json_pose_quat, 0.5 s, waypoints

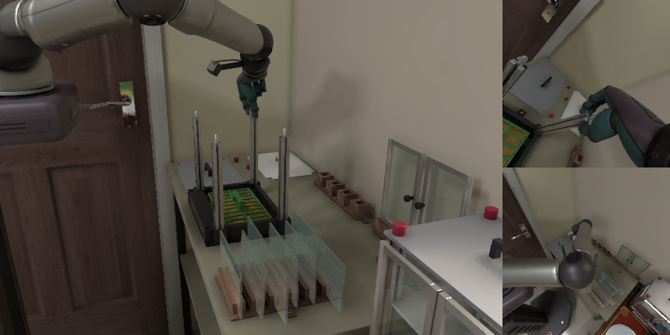R 578 137 243, 24 13 -96, -1 99 13, 15, tips 14 31 124, 23 60 126, 6 61 125, -10 43 57, -22 42 52. Base. Camera 245 -941 506, 27 90 -35, 96 -29 -1
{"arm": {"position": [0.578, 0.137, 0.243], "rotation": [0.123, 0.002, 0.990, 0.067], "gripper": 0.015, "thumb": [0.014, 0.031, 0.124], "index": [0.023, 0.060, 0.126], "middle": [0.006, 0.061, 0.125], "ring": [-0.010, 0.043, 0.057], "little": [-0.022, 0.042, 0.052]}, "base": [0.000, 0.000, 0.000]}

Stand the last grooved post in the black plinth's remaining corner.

{"arm": {"position": [0.579, 0.136, 0.208], "rotation": [0.003, 0.001, 0.995, 0.099], "gripper": 0.000, "thumb": [0.017, 0.038, 0.123], "index": [0.023, 0.055, 0.124], "middle": [0.006, 0.057, 0.124], "ring": [-0.010, 0.043, 0.058], "little": [-0.022, 0.041, 0.052]}}
